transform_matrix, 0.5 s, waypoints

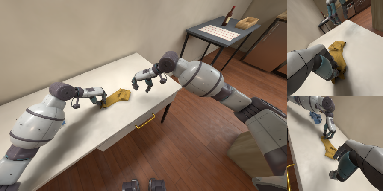R 621 -14 256, 2 6 -100, 33 94 7, 50, tips 21 23 153, 30 93 154, 6 93 154. L 592 267 165, 4 -5 -100, -69 72 -6, 0, tips 21 -42 154, 30 -63 155, 7 -62 153. Base. Camera 191 -4 747, 60 -3 -80, -5 -100 0
right matrix: -0.944 0.329 0.019 0.621 0.330 0.942 0.063 -0.014 0.003 0.066 -0.998 0.256; gripper: 0.050; thumb: 0.021 0.023 0.153; index: 0.030 0.093 0.154; middle: 0.006 0.093 0.154
left matrix: -0.720 -0.692 0.041 0.592 -0.693 0.719 -0.046 0.267 0.002 -0.062 -0.998 0.165; gripper: 0.000; thumb: 0.021 -0.042 0.154; index: 0.030 -0.063 0.155; middle: 0.007 -0.062 0.153
base: 0.000 0.000 0.000

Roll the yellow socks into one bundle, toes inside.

right matrix: -0.944 0.330 0.010 0.620 0.330 0.942 0.056 -0.018 0.009 0.056 -0.998 0.255; middle: 0.006 0.094 0.154
left matrix: -0.721 -0.692 0.040 0.591 -0.693 0.719 -0.045 0.267 0.002 -0.060 -0.998 0.165; thumb: 0.026 -0.082 0.136; index: 0.028 -0.036 0.142; middle: 0.007 -0.052 0.148
